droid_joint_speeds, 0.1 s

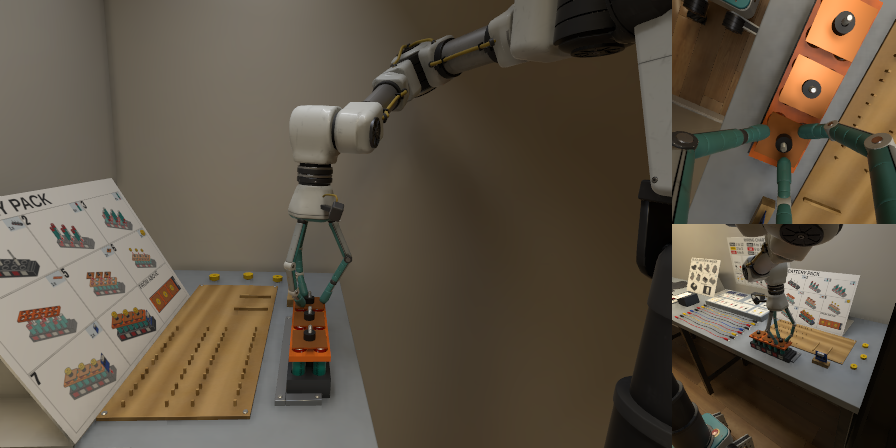R joints 88 71 -121 131 66 -67 70, 397 -316 85, 1 0 -100, 100 -9 1, 34, tips 0 -24 200, 20 12 200, -20 12 200. Torso joints 514. Base. Camera 405 304 351, -8 -98 -21, -100 7 5

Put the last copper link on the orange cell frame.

[0.22, 0.20, 0.12, -0.04, 0.34, -0.17, -0.89, 0.80, 0.000, 0.000, 0.000, 0.000, 0.000, 0.000, 0.000, 0.000, 0.000, 0.000, 0.000, 0.000, 0.00]
